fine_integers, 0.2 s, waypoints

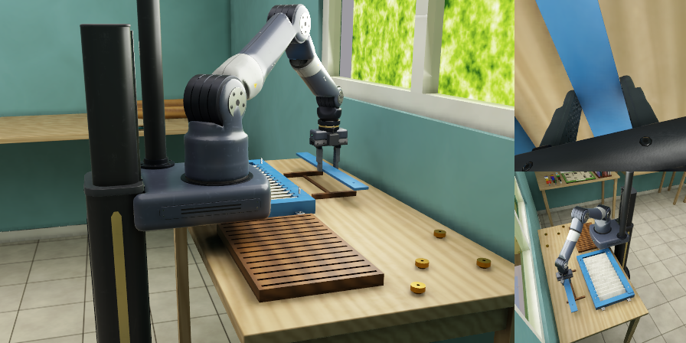R 503 389 36, 0 0 -100, 100 -1 0, 43. Base. Camera -185 -1174 448, 27 93 -24, 96 -28 0
50257,38948,3594,-22321,-22099,-66,4334,0,0,0

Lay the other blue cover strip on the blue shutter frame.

46794,38999,6395,-22347,-22134,-120,3432,4,1,0
